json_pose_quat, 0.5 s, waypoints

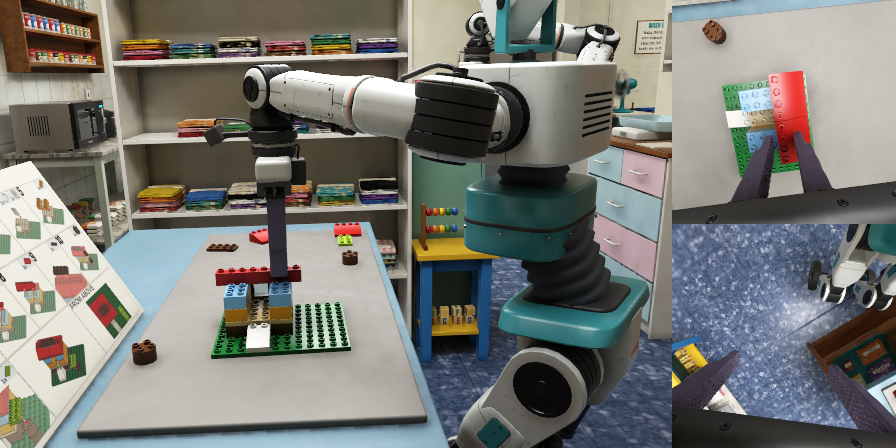R 340 -379 1079, 0 0 -100, 0 100 0, 128. L 239 491 950, 2 0 -100, 68 -73 2, 29. Base. Camera -353 1082 1222, 61 -75 -25, -78 -62 -3
{"right": {"position": [0.340, -0.379, 1.079], "rotation": [0.001, 0.001, 1.000, 0.001], "gripper": 0.128}, "left": {"position": [0.239, 0.491, 0.950], "rotation": [0.006, 0.930, 0.368, 0.008], "gripper": 0.029}, "base": [0.000, 0.000, 0.000]}

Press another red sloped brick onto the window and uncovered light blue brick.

{"right": {"position": [0.341, -0.377, 1.080], "rotation": [0.000, 0.001, 1.000, 0.000]}, "left": {"position": [0.238, 0.491, 0.954], "rotation": [0.002, 0.930, 0.368, 0.001], "gripper": 0.030}}
